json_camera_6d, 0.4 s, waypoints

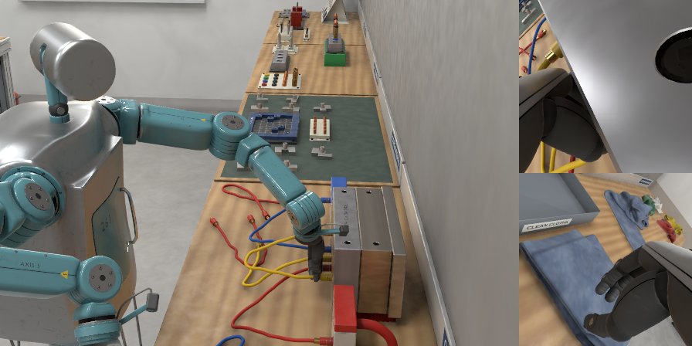R -201 375 1005, 0 92 40, 26 38 -89, 27, tips 15 26 124, 21 68 125, 4 68 125. L 140 246 1703, 6 97 24, -9 24 -97, 4, tips 14 -33 125, 21 -53 125, 3 -52 126. Base. Camera 981, 0 -92 -40
{"right": {"position": [-0.201, 0.375, 1.005], "rotation": [0.966, -0.102, 0.236, 0.257, 0.383, -0.887], "gripper": 0.027, "thumb": [0.015, 0.026, 0.124], "index": [0.021, 0.068, 0.125], "middle": [0.004, 0.068, 0.125]}, "left": {"position": [0.140, 0.246, 1.703], "rotation": [0.994, -0.037, -0.107, -0.095, 0.240, -0.966], "gripper": 0.004, "thumb": [0.014, -0.033, 0.125], "index": [0.021, -0.053, 0.125], "middle": [0.003, -0.052, 0.126]}, "base": [0.000, 0.000, 0.000]}

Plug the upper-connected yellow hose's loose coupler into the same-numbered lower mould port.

{"right": {"position": [-0.198, 0.376, 1.005], "rotation": [0.966, -0.099, 0.238, 0.257, 0.384, -0.887], "gripper": 0.027, "thumb": [0.015, 0.026, 0.124], "index": [0.021, 0.068, 0.125], "middle": [0.004, 0.068, 0.125]}, "left": {"position": [0.135, 0.247, 1.704], "rotation": [0.994, -0.033, -0.105, -0.093, 0.250, -0.964], "gripper": 0.000, "thumb": [0.021, -0.078, 0.100], "index": [0.019, -0.027, 0.110], "middle": [0.005, -0.034, 0.116]}, "base": [0.001, 0.000, -0.001]}
